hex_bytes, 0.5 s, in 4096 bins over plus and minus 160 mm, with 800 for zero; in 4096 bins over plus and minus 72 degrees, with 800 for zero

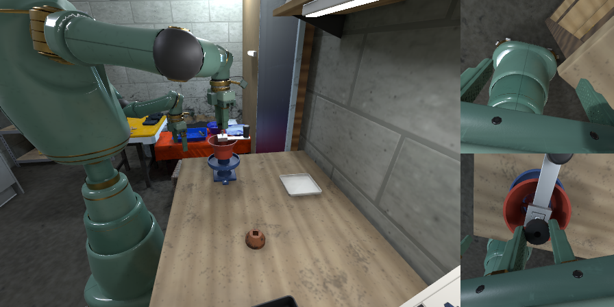R -36 252 712, 0 100 -1, 55 -1 -83, 30. L -252 418 906, 0 100 0, 56 0 -83, 110. Base. Camera 473, -1 46 89, 100 3 0

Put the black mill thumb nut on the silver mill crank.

801804830800800800DB7800800800800800800000800800800
